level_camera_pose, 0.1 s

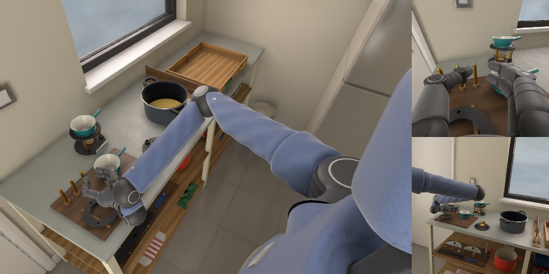R -369 843 564, -75 16 65, 66 9 74, 30, tips 0 -27 177, 15 26 178, -15 26 178. Base. Camera 1825, 6 72 69, 100 -8 0
R408711391425516565566509574030t500500500i500500500m500500500 B500500500

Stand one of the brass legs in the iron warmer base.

R400714381423511563564505577030
